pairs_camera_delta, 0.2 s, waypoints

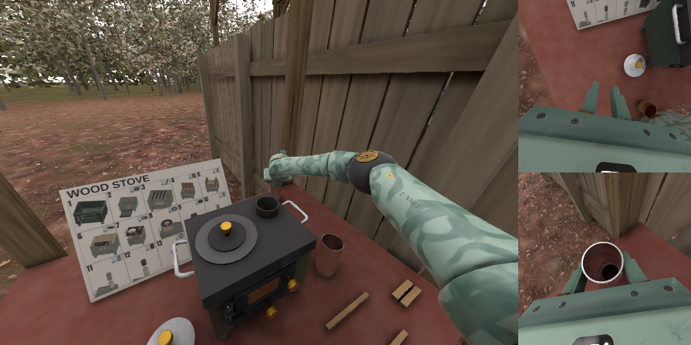R 77 38 802, 2 28 96, 100 1 -2, 58. L -298 193 154, 0 66 75, 100 0 0, 22. Base. Head -29 29. Camera 516, 0 -88 -48

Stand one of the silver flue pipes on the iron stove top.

R: position x=+1 y=-23 z=-19 rotation rx=+0.0 ry=-0.1 rz=+0.1 grip=-10 | L: position x=+0 y=+0 z=+0 | head pan=-0.1 tilt=+0.2
